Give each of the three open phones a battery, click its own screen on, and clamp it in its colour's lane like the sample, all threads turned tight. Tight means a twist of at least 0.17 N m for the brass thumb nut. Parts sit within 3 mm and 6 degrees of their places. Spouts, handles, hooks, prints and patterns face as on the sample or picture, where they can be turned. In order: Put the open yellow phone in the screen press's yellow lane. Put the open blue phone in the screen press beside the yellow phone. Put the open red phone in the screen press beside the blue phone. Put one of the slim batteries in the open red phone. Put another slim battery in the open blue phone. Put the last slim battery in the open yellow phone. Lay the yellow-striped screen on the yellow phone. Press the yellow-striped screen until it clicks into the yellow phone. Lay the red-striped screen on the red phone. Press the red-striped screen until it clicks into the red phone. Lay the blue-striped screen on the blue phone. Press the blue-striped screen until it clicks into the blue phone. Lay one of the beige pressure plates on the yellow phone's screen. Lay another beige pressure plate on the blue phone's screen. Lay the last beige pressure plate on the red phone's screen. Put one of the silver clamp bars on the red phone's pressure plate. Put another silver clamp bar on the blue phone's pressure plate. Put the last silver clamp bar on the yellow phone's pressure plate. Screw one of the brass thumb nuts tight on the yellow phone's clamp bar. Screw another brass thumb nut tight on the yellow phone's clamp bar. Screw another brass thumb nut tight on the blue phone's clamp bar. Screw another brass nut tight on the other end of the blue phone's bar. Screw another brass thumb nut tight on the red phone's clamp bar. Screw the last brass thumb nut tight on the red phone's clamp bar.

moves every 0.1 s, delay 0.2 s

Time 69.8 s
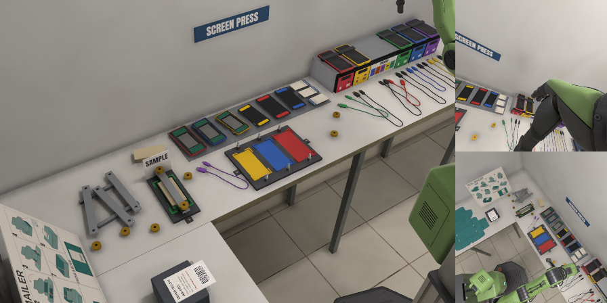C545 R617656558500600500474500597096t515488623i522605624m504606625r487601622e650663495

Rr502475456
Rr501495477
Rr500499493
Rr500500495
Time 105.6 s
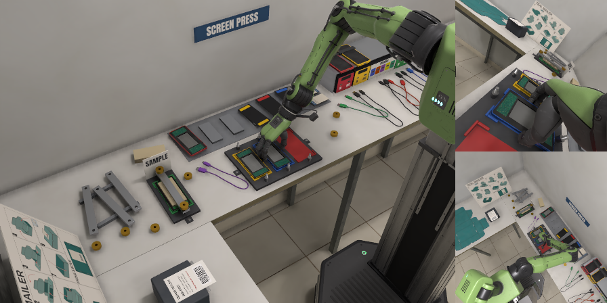C545 R537780527499600499415499447064t516506625i524585626m506585626r490543555e593677572

Rt500497500i500504500m500504500
Rm500504500
Rt500499500i500501500m500503500
hold
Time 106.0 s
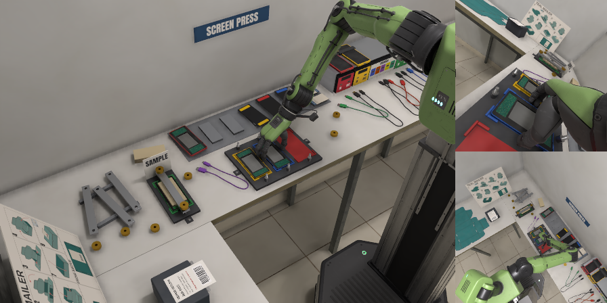C545 R537780527499600499415499447070t516503625i524589626m506588626r490543555e593677572

Rm500501500
Rm500501500r500498503
Ri500501500r500499505
Rr500499506
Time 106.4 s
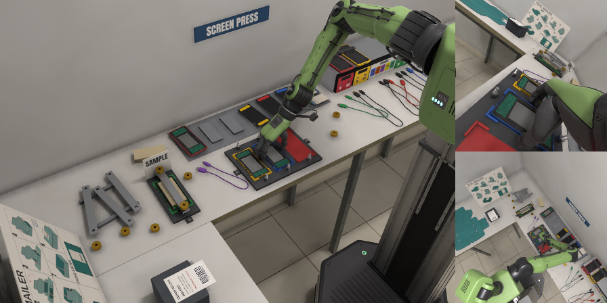C545 R537780527499600499415499447073t516502625i524590626m506591625r490543555e593677572

Rr500499506
R500496500501500499500r500499505
R499492500502500496500r500499504
R496486500504499493500
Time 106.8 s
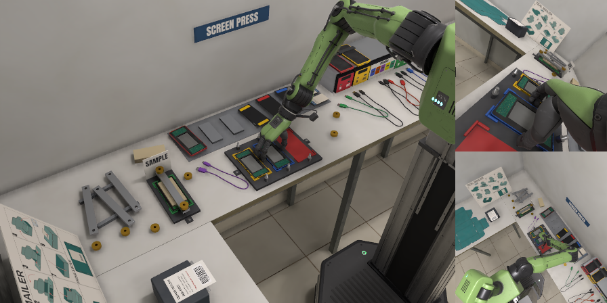C545 R537780527499600499415499447074t516502625i524591626m506591625r490542562e593677572

R491482499505497491500
R480484500502494492500
R470486505497492494500
R469486510494492496500
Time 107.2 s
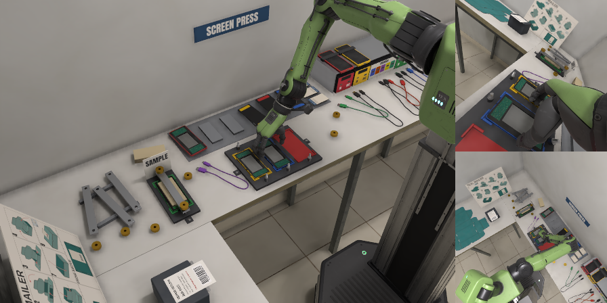C545 R535774527508600504417509446074t516502625i524591626m506591625r490541565e578664570

R472484513493492497500t499497500i500504500m500503500
R474482515493492498500
R477480516493493499500
R479478518492493500500t500499500
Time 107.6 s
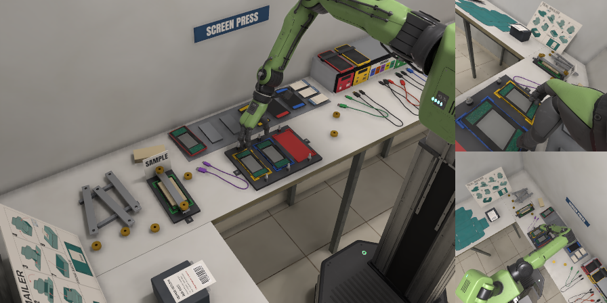C545 R521767531516599498426510434077t515501625i524593626m506593626r490541565e566656564

R482476520492494500500
R487479519493495500500
R491484515495497500500
R496492507
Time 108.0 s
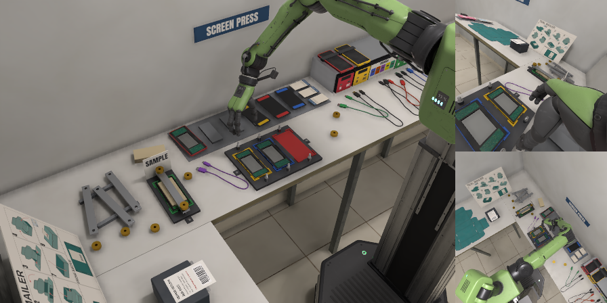C545 R512757539517598488433502426080t515499625i524595626m507594625r490541565e565655564

hold
R500500500
hold
hold
B506500500
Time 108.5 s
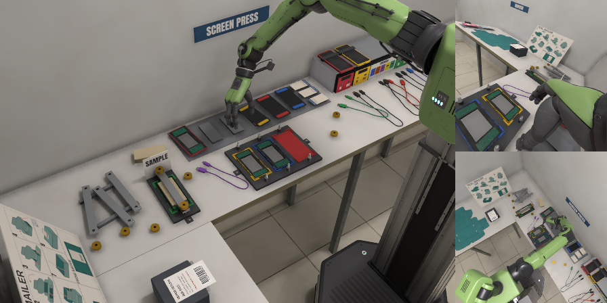C545 R511754542517597485434500425080t515499625i524595626m506594625r490541565e565655564

B517500500
B529500500
B540500500
B549500500
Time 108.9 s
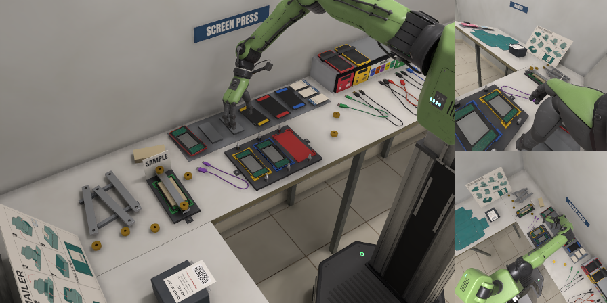C545 R509753541516598485434500425080t515499625i524595626m506594625r490541565e562655562

B556500499
R500500499500499500500 B561500499
B564500499
B564500499
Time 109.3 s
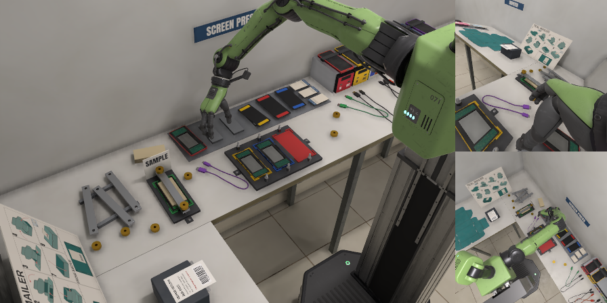C545 R488754528517598485434500425080t515499625i524595626m506594625r490541565e545655551

B562500499
B558500499
B551500499
B543500500
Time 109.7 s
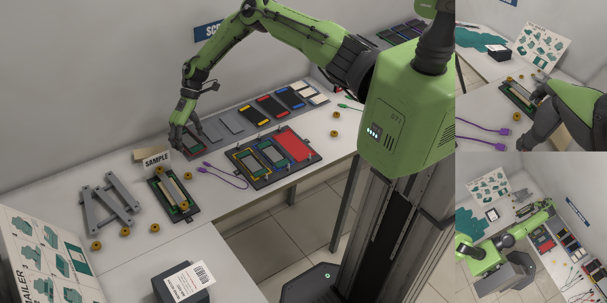C545 R464754514517598485434500425080t515499625i524595626m506594625r490541565e521655537

B533500500
B521500500
B509500500
hold
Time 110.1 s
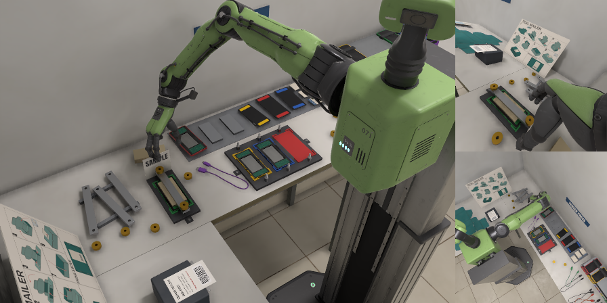C545 R449754504517598486434500425080t515499625i524595626m506594625r490541565e505655527

hold
hold
hold
hold
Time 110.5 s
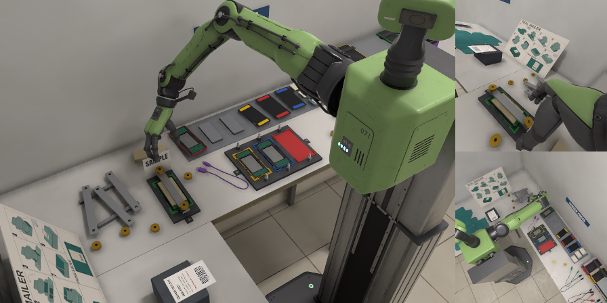C545 R449754504516598485434500425080t515499625i524595626m506594625r490541565e503655526

hold
hold
R497494508499500501500
R494489517498500501500
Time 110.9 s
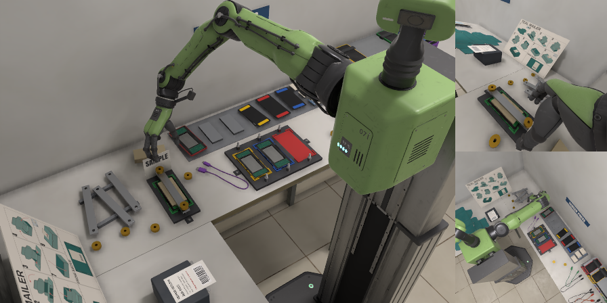C545 R448754504517598485434500425080t515499625i524595626m506594625r490541565e503655526

R495490530498501502500
R499495540500504504500
R506504543502506504500
R512512540504507503500
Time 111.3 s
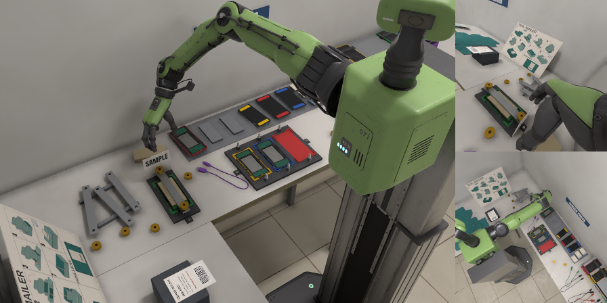C545 R447750514514598483433497426080t515499625i524595626m506594625r490541565e504656526

R518518537505507502500
R522520535505506502500
R524520534505506502500
R524517533505506501500
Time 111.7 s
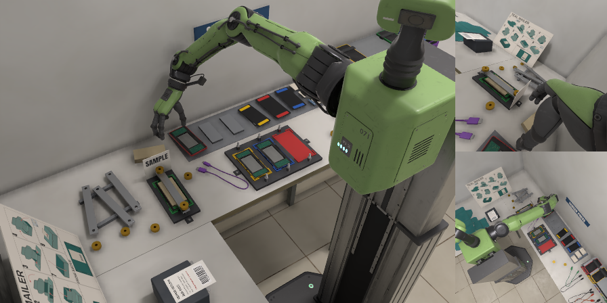C545 R451755530508599487427497432080t515499625i524595626m506594625r490541565e511661530

R520512527504505501500
R514508519503503501500
R508504510502502500500
hold
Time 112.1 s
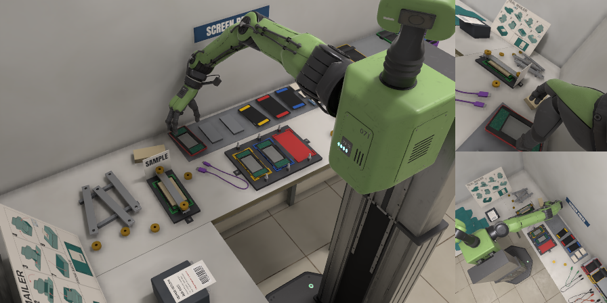C545 R462763545505600493421500439080t515499625i524595626m506594625r490541565e519667533

hold
hold
R500500499
hold
R500505500e500505500
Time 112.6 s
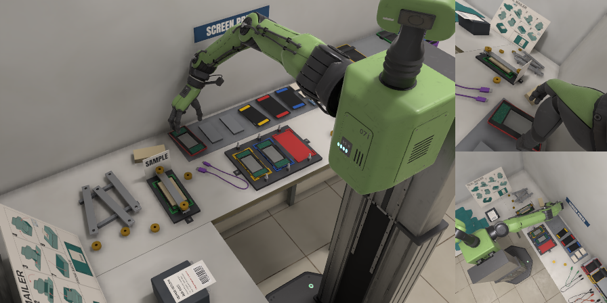C545 R463763546505600494420501440080t515499625i524595626m506594625r490541565e520668533

R500513500e500513500
R500521500e500520500
R499523500e500522500
R499521500e500522500
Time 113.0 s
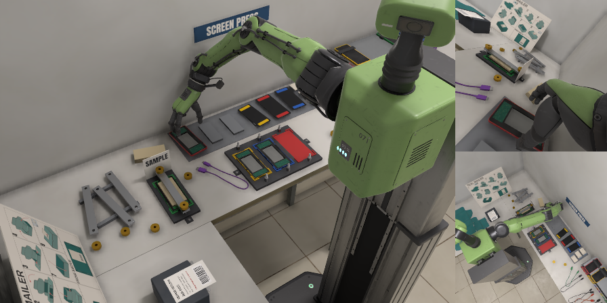C545 R464767546505600494420501440080t515499625i524595626m506594625r490541565e520670533

R500515500e499516500
R500506500e500507500
hold
hold
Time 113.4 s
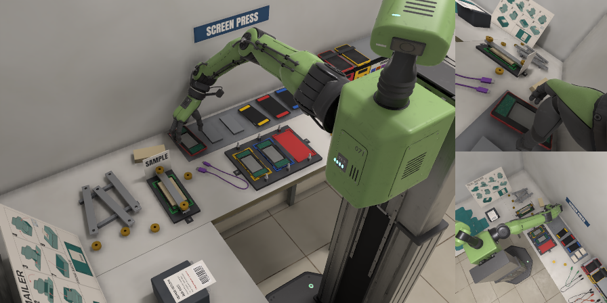C545 R463775546505600494420501440080t515499625i524595626m506594625r490541565e520679533

hold
hold
R498501498
R496502496501500501500
R496503496
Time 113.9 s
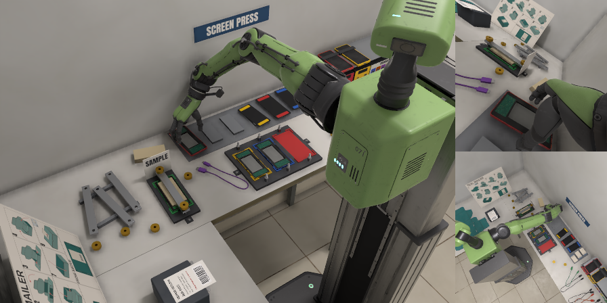C545 R463775546505600494420501440080t515499625i524595626m506594625r490541565e520680533

R498504497502500501500
R499507498503500503500
R501510499504500504500
R501509500503500503500
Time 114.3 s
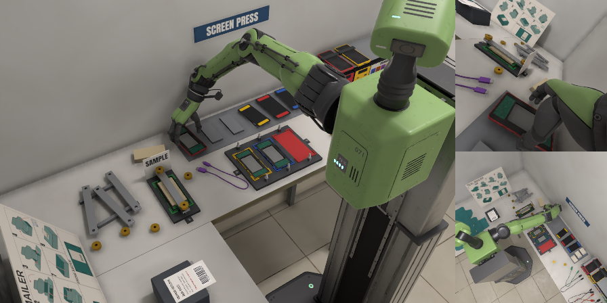C545 R462776545504600495420501440080t515499625i524595626m506594625r490541565e520680533

R500506500502500502500
R500504499501500501500
hold
hold
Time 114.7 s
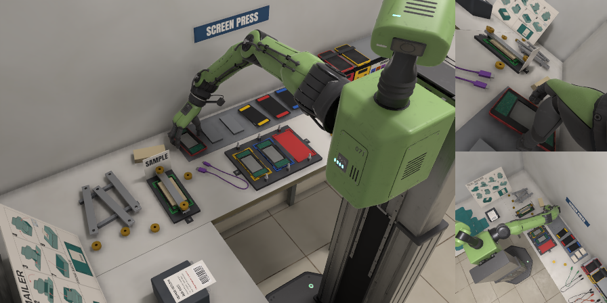C545 R462780545499600501420500440080t515499625i524595626m506594625r490541565e522682533

Rt500503500i500498500m500496500
Rt500504500i500497500m500495500
hold
Rt500503500i500497500m500495500
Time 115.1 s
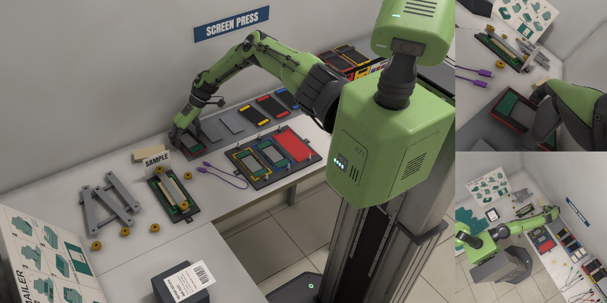C545 R462781545499600501420500440078t515500625i524594626m506593625r490541565e522682533

Rt500503500i500497500m500495500
Rt500503500i500497500m500495500
Rt500499500i500497500m500500499
Ri500497500m500501500
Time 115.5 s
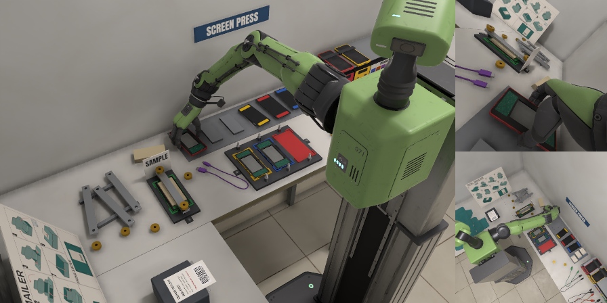C545 R462781545499600501420500440070t515504625i524590626m506587626r490541565e522682533

Ri500497500
Rt500499500i500497500
Ri500497500
Rt500503500i499500500m500498500
Rt500509500i499498500m500496499r500500498
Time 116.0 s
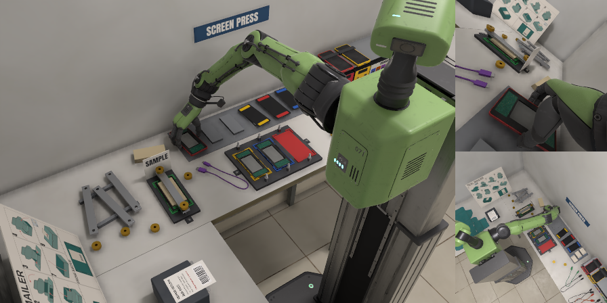C545 R462781545499600501420500440070t515502625i524587626m506588625r490541565e522682533

Rt500514500i499496500m500493499r500500497
Ri500494500
Rt500513500i500492500m500493499r500500497
Rm500492499r500500497
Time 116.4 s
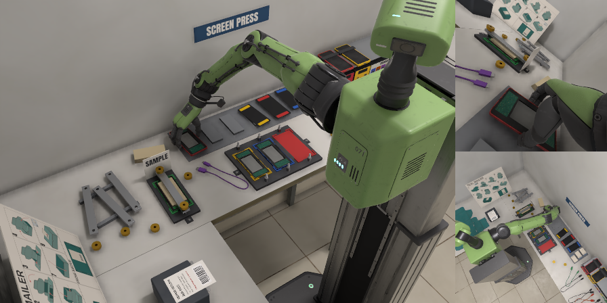C545 R462781545499600501420500440067t515504625i523587626m506587625r490541564e522682533

Rt501513500
Rr500501497
R500499500
R500494500e499494500
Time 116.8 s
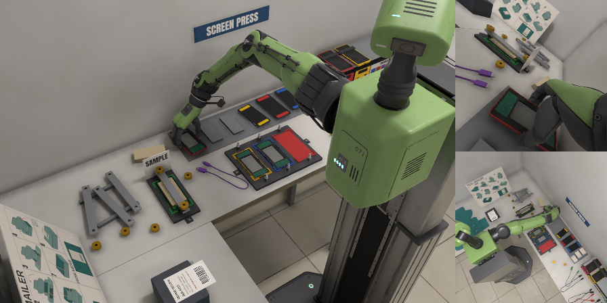C545 R462781545499600501420500440066t515505625i524586626m507586625r490541560e522682533

R500486500r500501497e499486500
R500479499e499480500
R501476499e499477500
R501479499e500478500
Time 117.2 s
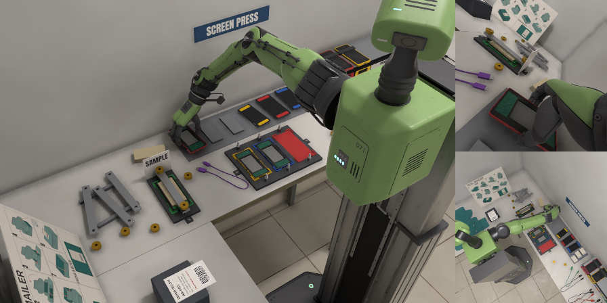C545 R462777545499600501420500440066t515504625i524586626m507586625r490542557e522679533

R501485500e500484500
hold
R500499500
hold
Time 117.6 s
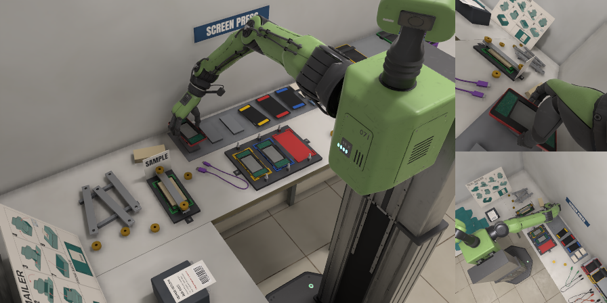C545 R462769545499600501420500440066t515504625i524586626m507586625r490543556e522670533

hold
hold
B499500500
B494500500
B485500500
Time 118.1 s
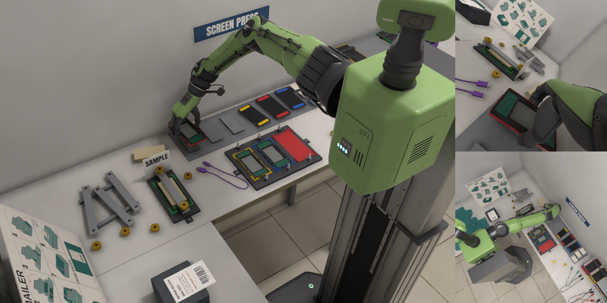C545 R462769545499600501420500440066t515504625i524586626m507586625r490543556e522670533

B475500500
B465500500
B456500500
B449500500
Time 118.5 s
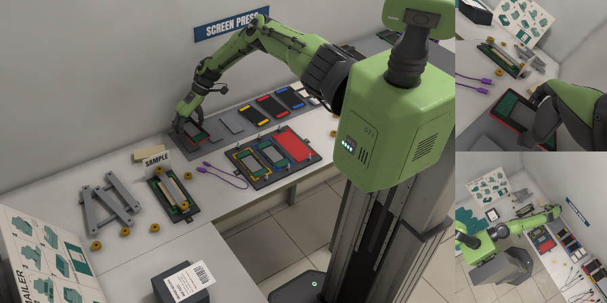C545 R466769548499600501420500440066t515504625i524586626m507586625r490543556e527670536

B443500500
B439500500
B436500500
B433500500
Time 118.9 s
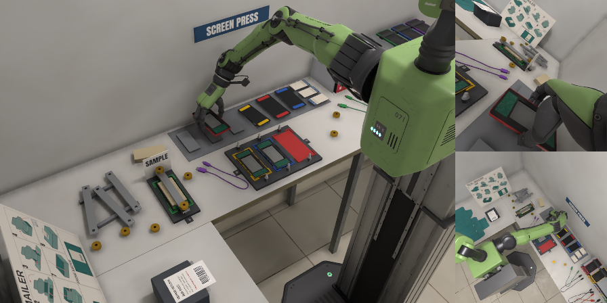C545 R486769559499600501420500440066t515504625i524586626m507586625r490543556e546670548

B433500500
B434500500
B438500500
B442500500
